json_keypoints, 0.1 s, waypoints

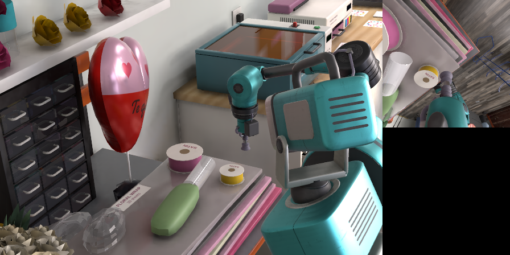R 405 -422 164, 0 0 -100, -52 -86 0, 40. Camera -236 910 957, 46 -77 -44, -87 -49 -6
{"arm": {"points": [406.1, -422.0, 283.7, 421.0, -396.1, 163.6, 390.0, -447.5, 163.7]}}

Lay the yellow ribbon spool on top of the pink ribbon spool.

{"arm": {"points": [405.7, -421.5, 284.1, 420.9, -396.1, 164.0, 390.3, -447.7, 164.2]}}
